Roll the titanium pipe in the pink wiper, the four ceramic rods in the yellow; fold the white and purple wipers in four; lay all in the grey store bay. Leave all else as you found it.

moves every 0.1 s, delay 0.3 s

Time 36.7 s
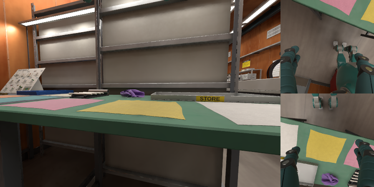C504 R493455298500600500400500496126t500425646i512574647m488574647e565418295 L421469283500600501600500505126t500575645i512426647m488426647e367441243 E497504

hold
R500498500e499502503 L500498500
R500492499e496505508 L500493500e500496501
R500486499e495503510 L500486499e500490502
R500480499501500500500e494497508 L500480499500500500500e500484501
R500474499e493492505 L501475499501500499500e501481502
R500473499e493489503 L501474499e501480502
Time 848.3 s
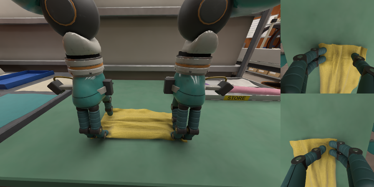C526 R525548296500600499494499400006t500489645i512512647m488512647e590456279 L475549296500600505506495600059t500567645i512491646m488490646e420444279 E500526

Rt500499501i500501501
hold
hold
hold
Ri500501500m500501500
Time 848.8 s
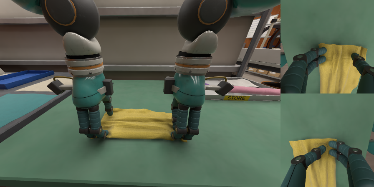C526 R525548296500600499494499400006t500488645i512511647m488512647e590457279 L475549296500600505506495600059t500567645i512491646m488490646e420444279 E500526

Rt500486500m500500501
Rt500480501m500500501
Rt500472504
R501504500t500472502m500501500
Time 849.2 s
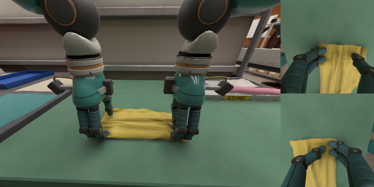C526 R525548296500600499494499400006t500489645i512511647m488512647e589456279 L475549296500600505506495600059t500567645i512491646m488490646e420444279 E500526

Rt500471501
Rt500471499
Rt500479499
Rt500485499
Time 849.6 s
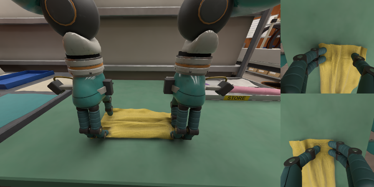C525 R525546296500600499494499400026t500467646i512511647m488509646e590454279 L476546297500600505507495600059t500567645i512491646m488490646e420442281 E500526

Rt500490499
Rt500493500
hold
hold
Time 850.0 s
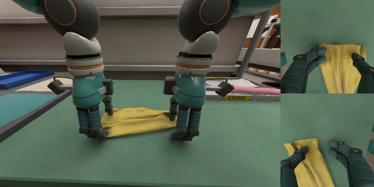C526 R525548295500600499495499400050t500444646i512512647m488511647e590456279 L475548296500600505506495600059t500567645i512491646m488490646e420444279 E500526

hold
hold
hold
R501502500497500500500
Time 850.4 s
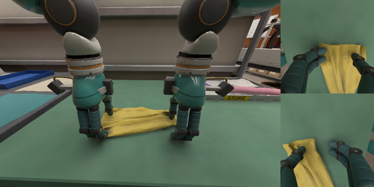C526 R525548295500600499495499400055t500439646i512511647m488511647e590456279 L475548296500600505506495600059t500567645i512491646m488490646e420444279 E500526

R501501500495500500500
R501501500494501500500
R501501499494501500500
R501502496
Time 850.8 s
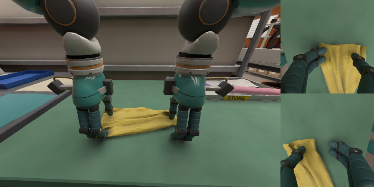C526 R525548295500600498495498400056t500439646i512512647m488511647e590457279 L475548296500600505506495600059t500567645i512491646m488490646e420444279 E500526

R501503493
R501503491
R501502491
R501502491
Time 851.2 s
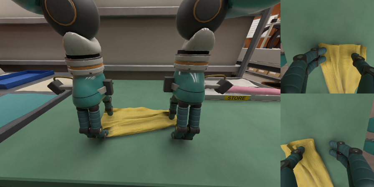C526 R525548294499600493495493400058t500436645i512512647m488511647e590457279 L475548296500600505506495600060t500567645i512491646m488490646e420444279 E500526

R501502491498500500500
R500501490
R500501491
R500502491
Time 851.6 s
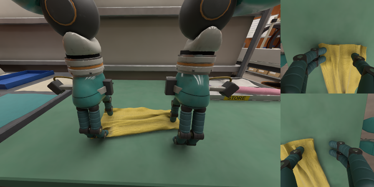C526 R525548291500600493494493400059t500435645i512512647m488511647e590457279 L475548296500600505506495600060t500567645i512491646m488490646e420444279 E500526

R500502491
R500501491
R500501492
hold
